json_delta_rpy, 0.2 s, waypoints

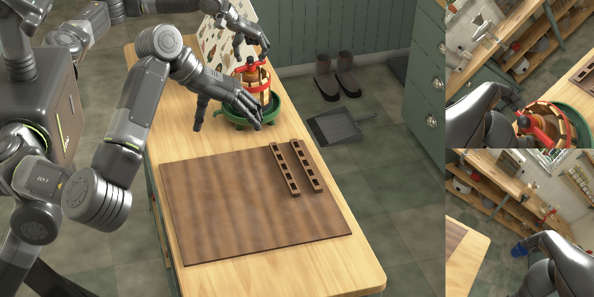R 457 -204 514, 7 -6 -100, 99 9 7, 96, tips 15 -12 123, 21 106 124, 4 106 125, -13 107 122, -28 104 102. L 496 532 224, 1 1 -100, -100 -10 -1, 50, tips 15 -14 124, 23 -79 125, 6 -79 125, -10 -40 64, -22 -40 58. Base. Camera 524 -1361 1357, -5 79 -62, 100 4 -4

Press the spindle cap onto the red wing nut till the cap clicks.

{"right": {"position": {"x": -0.1, "y": -0.3, "z": 0.0}, "rotation": {"roll": 0.1, "pitch": 0.0, "yaw": 0.0}, "thumb": {"thumb_x": -0.1, "thumb_y": 0.0, "thumb_z": 0.0}}, "left": {"position": {"x": -2.8, "y": -0.7, "z": 25.2}, "thumb": {"thumb_x": 0.1, "thumb_y": -0.8, "thumb_z": -0.1}, "index": {"index_x": 0.0, "index_y": -0.2, "index_z": 0.0}, "middle": {"middle_x": 0.0, "middle_y": -0.2, "middle_z": 0.0}, "ring": {"ring_x": 0.1, "ring_y": 0.3, "ring_z": 0.8}, "little": {"little_x": 0.1, "little_y": 0.1, "little_z": 0.7}}, "base": {"forward": 0.1, "left": -0.7, "turn_left": 0.0}}
